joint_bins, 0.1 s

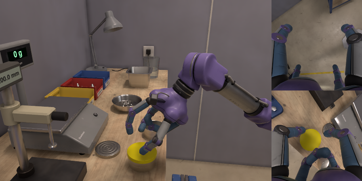R joints 30 10 95 41 -109 130, 751 -334 96, 58 -5 -81, -9 -100 0, 95, tips 0 -62 179, 45 0 179, 0 52 179, 26 0 113. L joints 11 119 130 -102 83 -65, 461 412 299, 31 11 -94, 17 -98 -6, 195, tips 0 110 179, 110 0 179, 0 -110 179, -110 0 179. Camera 830 228 474, -9 -93 -37, -99 10 -1

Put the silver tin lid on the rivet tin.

132 132 117 124 148 116 124 128 128 128 128 128 128 128 128 128 128 128 128 128 128 128 128 128 128 255 128 128 128 128 128 128 128 128 128 128 128 128
